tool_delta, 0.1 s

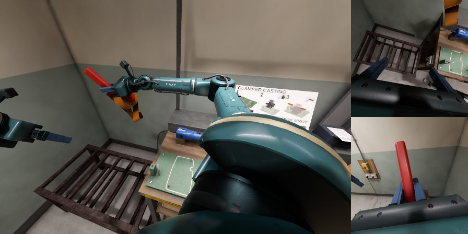R -325 205 519, -98 16 13, 10 -14 99, 22. L -411 278 279, 11 83 54, 98 2 -22, 110. Base. Head -53 35. Camera 608, 0 58 82, 100 0 0

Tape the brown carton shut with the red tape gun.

R534513501488520509478 L499500500 B500500500 E500500
